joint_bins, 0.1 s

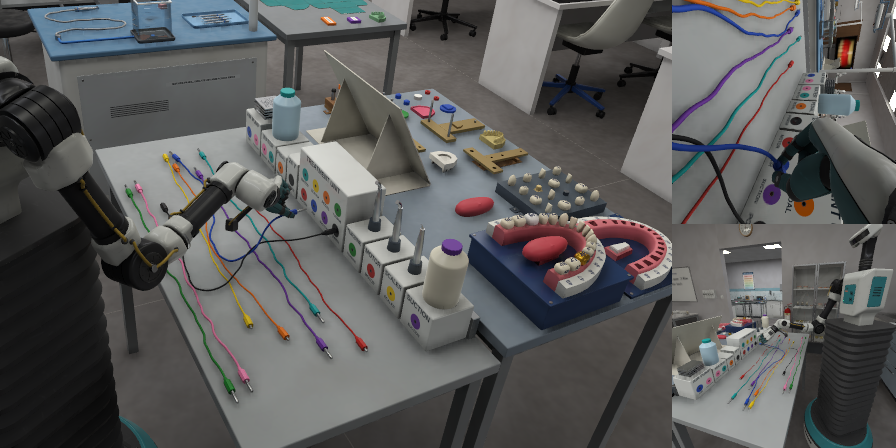R joints 13 13 92 28 -52 -77, 582 -298 81, 60 -38 -71, 53 85 -1, 1, tips 14 36 124, 16 59 126, 7 45 63, -10 43 56, -22 42 51. Torso joints 430. Base. Camera -599 -1053 1022, 73 38 -57, 52 -85 9

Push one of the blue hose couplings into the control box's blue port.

137 125 112 133 134 116 0 128 128 128 128 128 128 128 128 128 128 128 128 128 128 128 128 128 128 128
